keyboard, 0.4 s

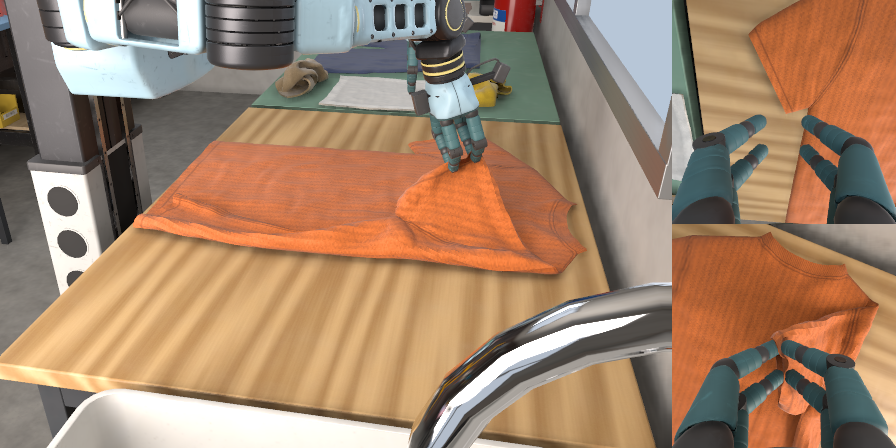R 188 384 926, 27 96 5, 17 0 -99, 0, tips 19 -9 128, 19 5 127, -19 8 129, -19 -7 128. L 163 365 1268, 0 100 0, -8 0 -100, 36, tips 18 26 131, 19 -26 131, -19 -26 131, -19 26 131. Base. Camera 1335, 0 47 88, 100 1 0

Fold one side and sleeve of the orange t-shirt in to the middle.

R> d3 f27 w20 k1 q5 j5
